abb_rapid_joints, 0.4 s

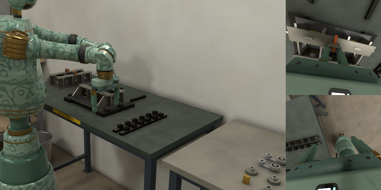R joints 82 -20 79 108 -37 -124 17, 392 -446 188, 0 0 -100, -86 -50 0, 110. L joints 79 25 -85 88 -138 107 59, 491 107 111, 0 1 -100, 51 -86 0, 24. Torso joints 409. Base. Camera 173 -1655 650, 29 90 -32, 96 -29 3
T_ROB_R: MoveAbsJ [82.0,-19.6,79.0,107.8,-37.5,-124.3,16.9], vmax, fine, tool0;
T_ROB_R: g_MoveTo 110.0;
T_ROB_L: MoveAbsJ [79.0,25.0,-84.9,87.7,-137.9,107.2,58.8], vmax, fine, tool0;
T_ROB_L: g_MoveTo 23.8;
Set_torso [409.0];
Set_base [0.0,0.0,0.0];

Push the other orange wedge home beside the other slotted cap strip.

T_ROB_L: MoveAbsJ [82.5,25.6,-84.5,89.5,-136.4,110.4,58.2], vmax, fine, tool0;
Set_base [-0.2,0.2,0.0];
